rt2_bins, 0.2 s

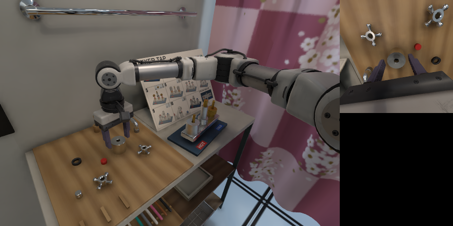R 695 236 59, -2 0 -100, -30 96 0, 63. Base. Camera 232 351 451, 70 -49 -53, -54 -84 5

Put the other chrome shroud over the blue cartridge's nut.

0 128 128 119 128 128 128 109 128 128 128
